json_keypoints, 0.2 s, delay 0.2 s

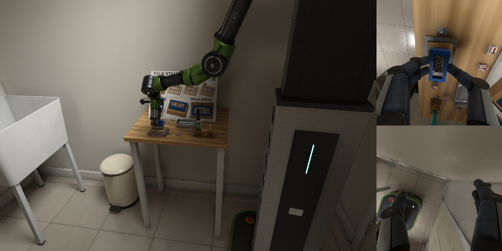R 547 -221 165, 34 0 -94, 47 -87 17, 126, tips 0 -75 146, 12 74 147, -12 74 147. L 181 680 74, -4 1 -100, 100 9 -4, 29, tips 0 22 144, 12 -25 146, -12 -25 146. Base. Camera -856 204 652, 84 25 -48, 26 -96 -3
{"right": {"points": [505.5, -220.8, 277.5, 512.6, -157.9, 152.0, 580.9, -284.5, 177.5], "thumb": [0.0, -74.9, 145.6], "index": [11.5, 73.7, 146.7], "middle": [-11.5, 73.7, 146.7]}, "left": {"points": [185.6, 679.2, 193.5, 205.7, 682.5, 72.6, 156.5, 678.0, 74.5], "thumb": [0.0, 21.9, 144.1], "index": [11.5, -24.6, 146.3], "middle": [-11.5, -24.7, 146.1]}, "base": [0.0, 0.0, 0.000]}

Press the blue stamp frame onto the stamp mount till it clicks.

{"right": {"points": [505.7, -221.2, 277.4, 512.7, -158.0, 152.1, 581.0, -284.6, 177.2], "index": [11.5, 73.6, 146.8], "middle": [-11.5, 73.6, 146.8]}, "left": {"points": [187.9, 678.5, 177.6, 199.5, 681.3, 57.0, 164.7, 678.1, 58.6], "thumb": [0.0, -2.6, 133.7], "index": [11.5, -0.7, 137.4], "middle": [-11.5, -2.5, 138.2]}}
